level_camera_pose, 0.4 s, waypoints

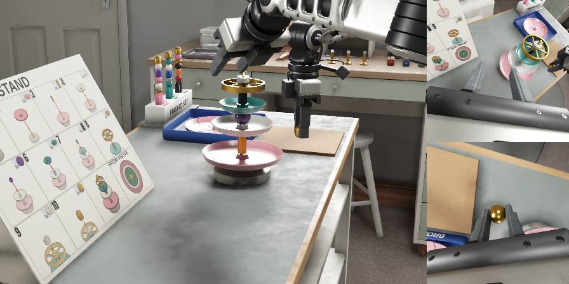R 194 411 1413, 0 100 -1, 16 0 -99, 27. L 27 217 1144, -38 64 67, 87 0 49, 44. Base. Camera 484, 0 30 96, 100 0 0
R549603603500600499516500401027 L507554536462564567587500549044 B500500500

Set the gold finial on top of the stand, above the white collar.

R539581597500600500514500401019 L505553531462564567587500549044
